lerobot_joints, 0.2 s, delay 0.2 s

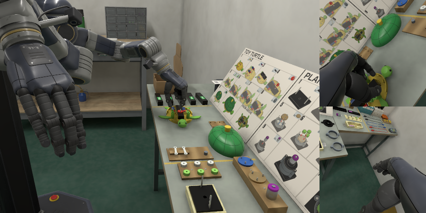R joints -31 81 55 105 -65 -97 -35, 493 -315 245, 0 0 -100, 89 -45 0, 96, tips 15 -12 123, 21 106 124, 4 106 125, -13 107 122, -28 104 102. L joints 58 70 -82 99 47 -72 42, 546 251 82, 0 0 -100, -100 -3 0, 13, tips 15 -27 124, 15 -66 125, 6 -43 74, -10 -40 66, -22 -40 59. Torso joints 495. Camera 755 -599 436, -28 88 -38, 95 32 3
{"right_j1.pos": -31.5, "right_j2.pos": 80.8, "right_j3.pos": 55.1, "right_j4.pos": 105.4, "right_j5.pos": -64.8, "right_j6.pos": -96.7, "right_j7.pos": -34.5, "right_grip.pos": 100, "right_thumb_x.pos": 15.0, "right_thumb_y.pos": -12.0, "right_thumb_z.pos": 123.1, "right_index_x.pos": 21.1, "right_index_y.pos": 105.6, "right_index_z.pos": 124.2, "right_middle_x.pos": 4.0, "right_middle_y.pos": 106.3, "right_middle_z.pos": 125.3, "right_ring_x.pos": -12.5, "right_ring_y.pos": 106.7, "right_ring_z.pos": 121.6, "right_little_x.pos": -28.1, "right_little_y.pos": 104.4, "right_little_z.pos": 102.2, "left_j1.pos": 57.9, "left_j2.pos": 69.7, "left_j3.pos": -82.1, "left_j4.pos": 99.3, "left_j5.pos": 47.1, "left_j6.pos": -72.2, "left_j7.pos": 41.8, "left_grip.pos": 13, "left_thumb_x.pos": 15.0, "left_thumb_y.pos": -27.3, "left_thumb_z.pos": 124.4, "left_index_x.pos": 15.2, "left_index_y.pos": -66.3, "left_index_z.pos": 125.1, "left_middle_x.pos": 6.2, "left_middle_y.pos": -43.3, "left_middle_z.pos": 74.1, "left_ring_x.pos": -10.2, "left_ring_y.pos": -40.3, "left_ring_z.pos": 65.8, "left_little_x.pos": -21.9, "left_little_y.pos": -39.6, "left_little_z.pos": 58.8, "t1.pos": 495.0}

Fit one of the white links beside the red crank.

{"right_j1.pos": -31.5, "right_j2.pos": 80.8, "right_j3.pos": 55.1, "right_j4.pos": 105.5, "right_j5.pos": -64.8, "right_j6.pos": -96.7, "right_j7.pos": -34.6, "right_grip.pos": 100, "right_thumb_x.pos": 14.9, "right_thumb_y.pos": -12.0, "right_thumb_z.pos": 123.1, "right_index_x.pos": 21.1, "right_index_y.pos": 105.6, "right_index_z.pos": 124.3, "right_middle_x.pos": 3.9, "right_middle_y.pos": 106.3, "right_middle_z.pos": 125.3, "right_ring_x.pos": -12.6, "right_ring_y.pos": 106.7, "right_ring_z.pos": 121.6, "right_little_x.pos": -28.2, "right_little_y.pos": 104.3, "right_little_z.pos": 102.2, "left_j1.pos": 33.5, "left_j2.pos": 71.6, "left_j3.pos": -80.2, "left_j4.pos": 88.1, "left_j5.pos": 36.9, "left_j6.pos": -84.6, "left_j7.pos": 67.6, "left_grip.pos": 13, "left_thumb_x.pos": 15.1, "left_thumb_y.pos": -27.1, "left_thumb_z.pos": 124.4, "left_index_x.pos": 15.0, "left_index_y.pos": -66.6, "left_index_z.pos": 125.1, "left_middle_x.pos": 6.0, "left_middle_y.pos": -43.1, "left_middle_z.pos": 74.1, "left_ring_x.pos": -10.2, "left_ring_y.pos": -40.7, "left_ring_z.pos": 65.3, "left_little_x.pos": -20.9, "left_little_y.pos": -38.6, "left_little_z.pos": 59.8, "t1.pos": 495.5}
